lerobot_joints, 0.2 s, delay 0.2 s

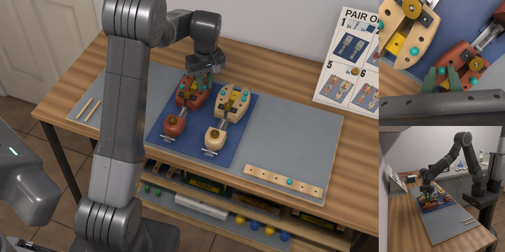R joints 1 41 78 0 61 140, 596 -73 73, 0 0 -100, -63 78 0, 22. Torso joints 453. Base. Camera -282 -285 993, 60 18 -78, 28 -96 0
{"j1.pos": 0.9, "j2.pos": 41.5, "j3.pos": 78.0, "j4.pos": 0.2, "j5.pos": 60.6, "j6.pos": 140.2, "grip.pos": 20, "t1.pos": 453.0, "forward.pos": 0.0, "left.pos": 0.0, "turn_left.pos": 0.0}

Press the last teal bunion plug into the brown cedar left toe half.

{"j1.pos": 1.8, "j2.pos": 39.1, "j3.pos": 78.4, "j4.pos": -0.1, "j5.pos": 62.2, "j6.pos": 139.4, "grip.pos": 30, "t1.pos": 453.0, "forward.pos": 0.0, "left.pos": 0.0, "turn_left.pos": 0.0}
